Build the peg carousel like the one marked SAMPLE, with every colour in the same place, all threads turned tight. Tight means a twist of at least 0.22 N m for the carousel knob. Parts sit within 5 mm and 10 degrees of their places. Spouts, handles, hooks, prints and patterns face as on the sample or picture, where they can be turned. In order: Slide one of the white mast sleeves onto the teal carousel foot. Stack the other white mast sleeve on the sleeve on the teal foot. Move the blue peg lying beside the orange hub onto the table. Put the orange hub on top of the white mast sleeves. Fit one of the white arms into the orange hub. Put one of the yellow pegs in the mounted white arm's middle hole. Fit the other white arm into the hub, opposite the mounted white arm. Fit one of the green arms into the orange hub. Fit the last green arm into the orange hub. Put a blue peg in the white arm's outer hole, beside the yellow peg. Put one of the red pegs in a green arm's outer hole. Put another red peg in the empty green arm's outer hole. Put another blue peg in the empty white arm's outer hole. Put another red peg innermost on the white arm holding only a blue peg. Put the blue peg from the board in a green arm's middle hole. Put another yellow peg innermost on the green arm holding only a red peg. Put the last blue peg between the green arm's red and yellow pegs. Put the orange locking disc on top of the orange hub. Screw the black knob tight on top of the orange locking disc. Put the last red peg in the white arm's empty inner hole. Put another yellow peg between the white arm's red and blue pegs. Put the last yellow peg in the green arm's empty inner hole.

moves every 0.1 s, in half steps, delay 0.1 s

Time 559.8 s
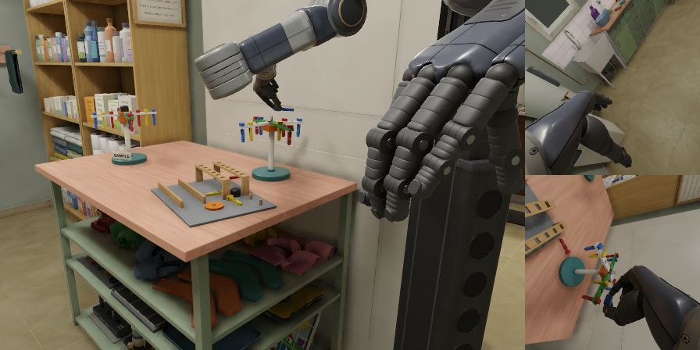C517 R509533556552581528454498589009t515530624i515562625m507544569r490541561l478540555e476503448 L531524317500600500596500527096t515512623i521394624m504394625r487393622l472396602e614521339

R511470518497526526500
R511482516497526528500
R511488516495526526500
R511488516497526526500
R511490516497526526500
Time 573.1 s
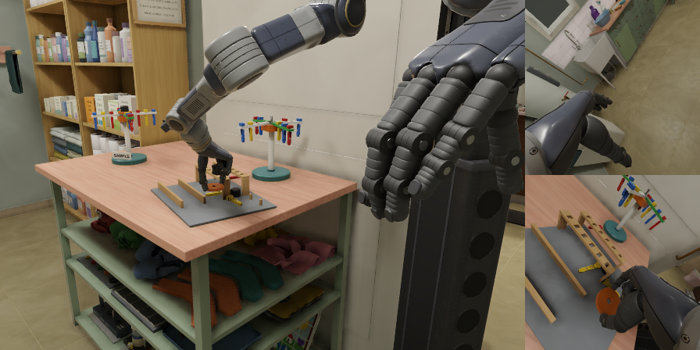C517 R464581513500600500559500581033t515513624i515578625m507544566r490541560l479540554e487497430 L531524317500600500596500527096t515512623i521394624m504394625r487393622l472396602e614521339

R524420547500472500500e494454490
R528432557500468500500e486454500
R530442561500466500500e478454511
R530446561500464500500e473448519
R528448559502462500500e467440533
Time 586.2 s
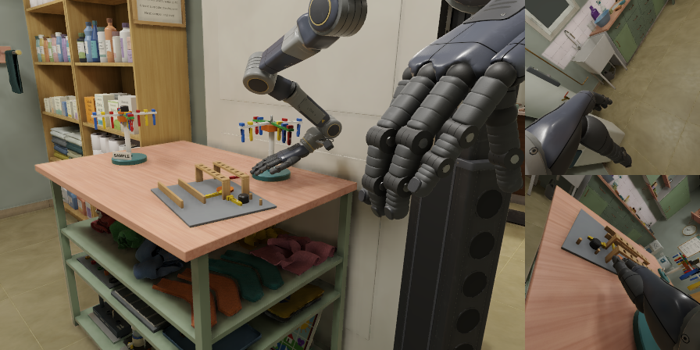C517 R515600555475597506405476482030t555604574i526644597m504654602r482645597l460623585e503514532 L531523317500600500596500527096t515512623i521394624m504394625r487393622l472396602e614521340

R473546525505510522500e540550487
R459540521502506514500e515538477
R450532516e497526474
R456522511e489518474
R466514507502500500500
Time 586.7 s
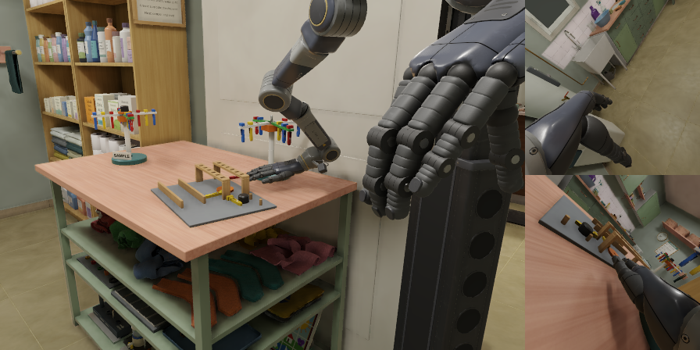C517 R504611561462592510408463487030t555604574i526644597m504654602r482645597l460623585e507524527 L531523317500600500596500527096t515512623i521394624m504394625r487393622l472396602e614521340

R484508503
hold
hold
hold
hold
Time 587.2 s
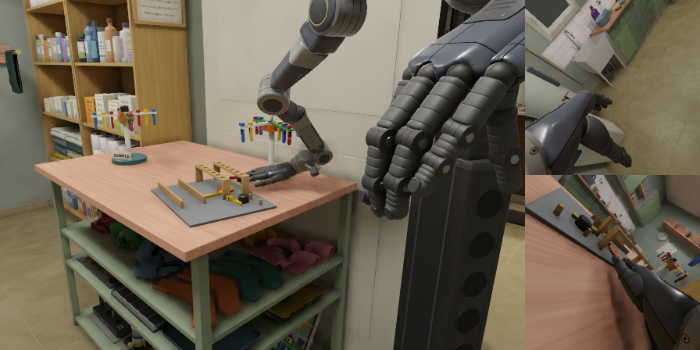C517 R501612562462592510408463487030t555604574i526644597m504654602r482645597l460623585e506524526 L531523317500600500596500527096t515512623i521394624m504394625r487393622l472396602e614521340

hold
R500498498
hold
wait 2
R486502496502498500500
R470502493502496500500e481504481
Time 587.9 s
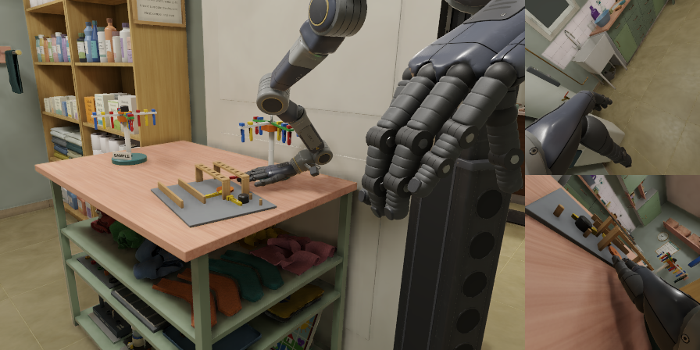C517 R501612561462592510408463487030t555604574i526644597m504654602r482645597l460623585e505524525 L531523317500600500596500527096t515512623i521394624m504394625r487393622l472396602e614521340

R462502487502496500500e475508469
R460502485502496500500e473506469
R459502483e473506467
R465502483e477508465
R478506487
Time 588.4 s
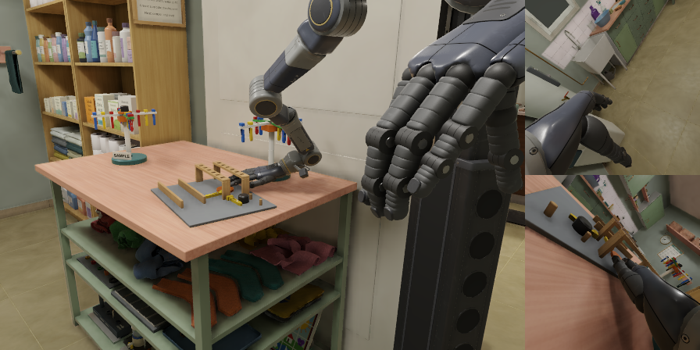C517 R490613558462592511408464483030t555604574i526644597m504654602r482645597l460623585e498526517 L531523317500600500596500527096t515512623i521394624m504394625r487393622l472396602e614521340

R488510492
R494508496
hold
hold
hold
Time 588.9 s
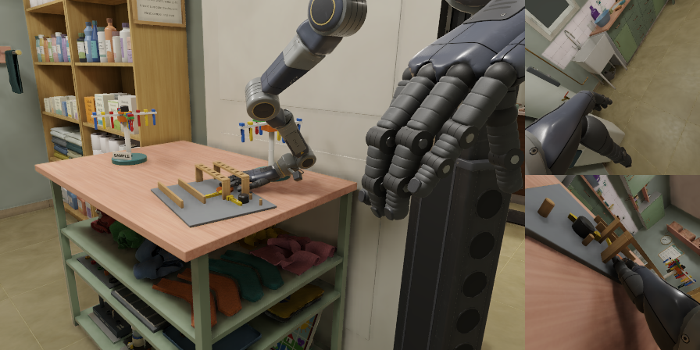C517 R487614556462592511408464483030t555604574i526644596m504654601r482645597l460623585e498527515 L531523317500600500596500527096t515512623i521394624m504394625r487393622l472396602e614521340

R512502504
R522502509i501499501m500499501
R528502513i501499501
R533502517
R535500517
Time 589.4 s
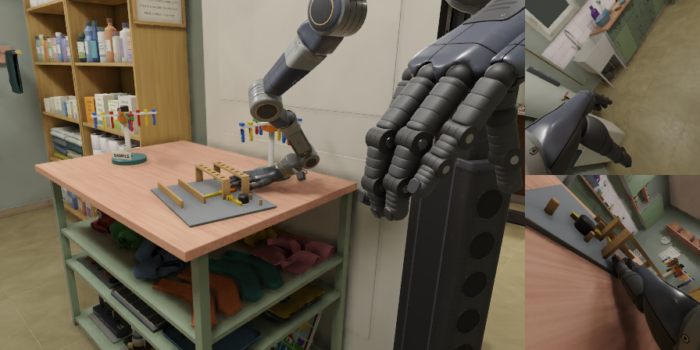C517 R492615558461592511409463483031t555604574i527644596m504654601r482645597l460623585e502528518 L531524317500600500596500527096t515512623i521394624m504394625r487393622l472396602e614521340

R535500517
R535502517m500498502
R535502517502502498500
R531502515i500498502
R527502515e523498519
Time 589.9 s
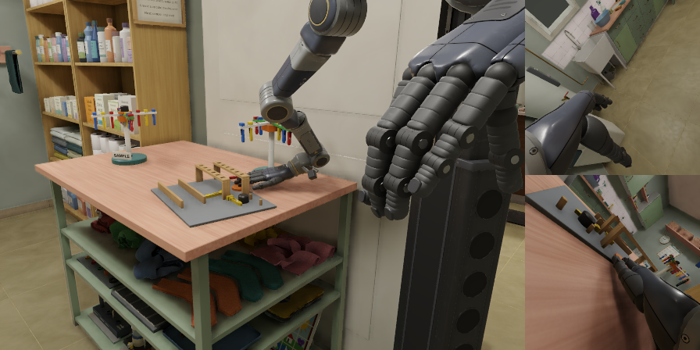C517 R501615563462592511408464483031t555604574i527644596m504654601r482645597l460623585e509529522 L531523317500600500596500527096t515512623i521394624m504394625r487393622l472396602e614521340

R524502513
R522500511
R516486501i500498502m500498503
R510472494
R506466490i500501499m500501500
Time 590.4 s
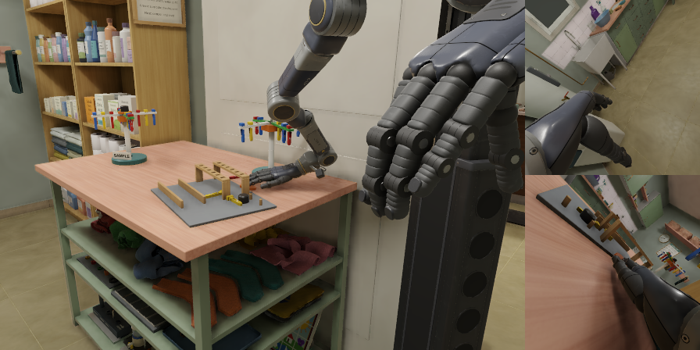C517 R507613565462592512408464484029t555604574i527642598m504652603r482645597l460623585e511528524 L531523317500600500596500527096t515512623i521394624m504394625r487393622l472396602e614521340

R506468488
R504480492m500501499
Rm500501498
hold
Rm500500499
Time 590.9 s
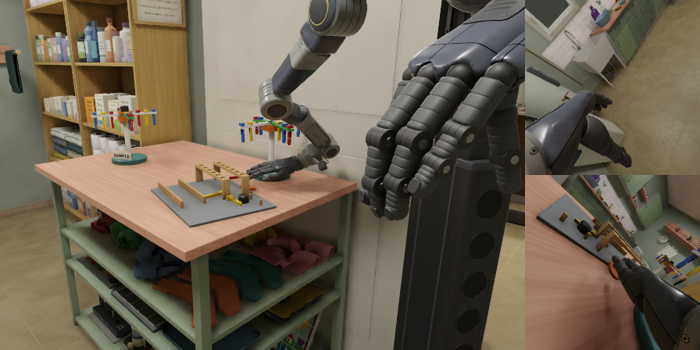C517 R507608563462592512408464484030t555604574i527643597m504654602r482645597l460623585e507527523 L531523317500600500596500527096t515512623i521394624m504394625r487393622l472396602e614521340

hold
Rm500500501
R502496498498502500500
R502490492498506498500
R500480486498514496500m500501499e466486489
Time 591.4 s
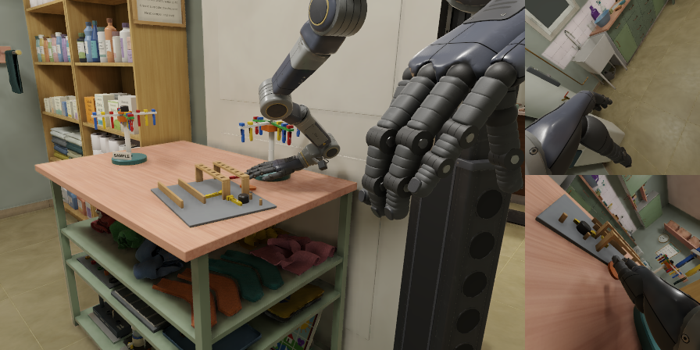C517 R508607563463592511408464485030t555604574i527643597m504654602r482645597l460623585e507527523 L531523317500600500596500527096t515512623i521394624m504394625r487393622l472396602e614521340

R499468478496522494500e449478484
R499460470496526492500m500501498e441474476
R501458466494530490500e439468472
R501458468494532490500e443462474
R499458470494532490500m500501498e447458478
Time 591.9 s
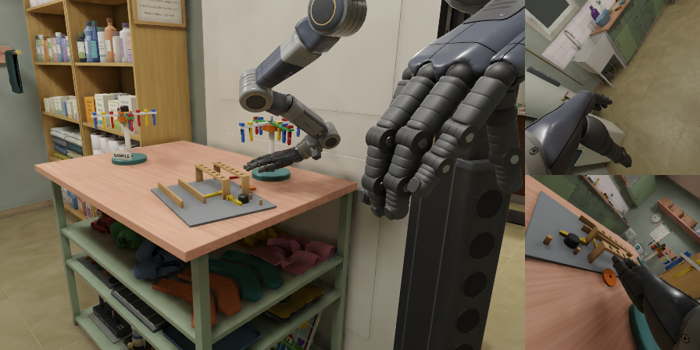C517 R508598555473595515405471509029t555604574i527643597m504653603r482645597l460623585e494521518 L531523317500600500596500527096t515512623i521394624m504394625r487393622l472396602e614521340

R497460472492530492500m500501498e449460474
R495462474492530492500m500502497e453466464
R493464480492532492500e457464461
R491468484492532492500m500503496e459454471
R488472490492530492500e461444479
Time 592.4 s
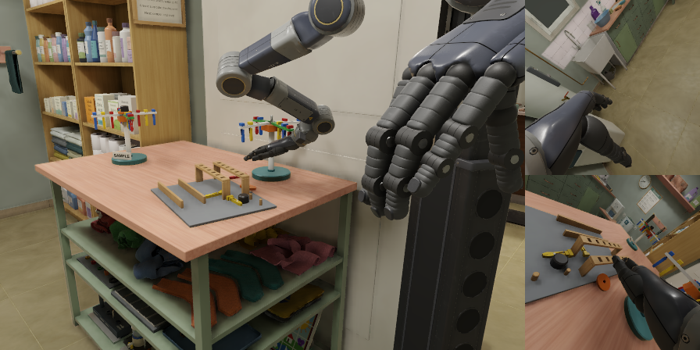C517 R506587549485598515410480539028t555604574i527643597m504651605r482645597l460623585e480510509 L531523317500600500596500527096t515512623i521394624m504394625r487393622l472396602e614521340

R486476494490530492500e465438483
R482478499490532494500e469436481
R480480505490532494500e473442475
R478482507490530494500e475452463
R478484507490530494500e479460455
